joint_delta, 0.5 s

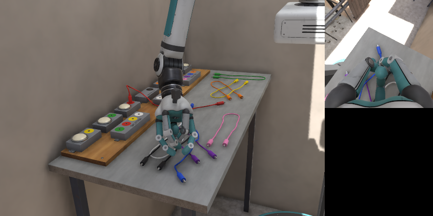R joints -36 62 104 81 45 -15, 355 429 62, -35 61 -72, 80 -21 -56, 22, tips 0 20 115, -5 4 129, 9 13 146, 15 -15 88, -16 -6 146. Torso joints 884. Base. Camera 78 1074 473, 41 -83 -38, -91 -42 -5

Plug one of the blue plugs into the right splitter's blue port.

R473572363334553564506t500508487i488501487m500500500r498498505l500500500
